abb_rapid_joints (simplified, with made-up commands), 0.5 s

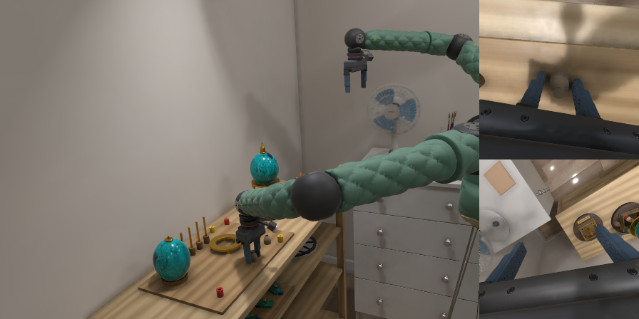R joints 118 40 -95 102 -66 98 -118, 726 -142 1329, 0 0 -100, 0 100 0, 110. L joints 97 77 -119 103 86 -68 34, 665 600 849, 0 -1 -100, -16 99 -1, 42. Torso joints 700. Base. Camera -373 1497 1644, 73 -62 -30, -67 -74 -9
T_ROB_R: MoveAbsJ [118.4,40.4,-95.2,101.8,-66.4,98.4,-117.8], v10, fine, tool0;
T_ROB_R: g_MoveTo 110.0;
T_ROB_L: MoveAbsJ [97.0,77.5,-118.6,102.6,86.4,-67.7,34.4], v10, fine, tool0;
T_ROB_L: g_MoveTo 42.1;
Set_torso [699.6];
Set_base [0.0,0.0,0.0];

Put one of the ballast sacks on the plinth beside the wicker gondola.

T_ROB_L: MoveAbsJ [97.0,77.4,-118.6,102.5,86.5,-67.7,34.3], v10, fine, tool0;
T_ROB_L: g_MoveTo 22.1;
